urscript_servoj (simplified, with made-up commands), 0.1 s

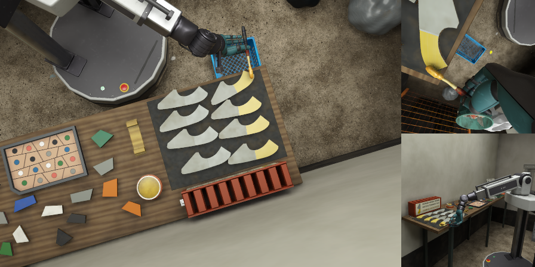R joints 2 70 61 36 -51 129, 679 86 849, 76 58 -30, -35 -3 -93, 6, tips 15 36 122, 21 57 122, 4 56 123, -13 55 119, -28 55 107. Torso joints 698. Base. Camera 728 -356 2144, -4 8 -100, 90 44 0
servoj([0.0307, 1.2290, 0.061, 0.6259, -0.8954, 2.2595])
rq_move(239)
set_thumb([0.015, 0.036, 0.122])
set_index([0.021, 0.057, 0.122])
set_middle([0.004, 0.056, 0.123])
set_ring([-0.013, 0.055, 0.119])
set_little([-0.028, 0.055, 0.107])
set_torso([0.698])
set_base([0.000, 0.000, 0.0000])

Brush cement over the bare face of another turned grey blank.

servoj([0.1244, 1.2207, 0.046, 0.6552, -0.9445, 2.1641])
rq_move(255)
set_thumb([0.018, 0.052, 0.116])
set_index([0.021, 0.053, 0.121])
set_middle([0.004, 0.052, 0.121])
set_ring([-0.013, 0.052, 0.118])
set_little([-0.027, 0.055, 0.107])
set_base([0.000, 0.000, 0.0002])
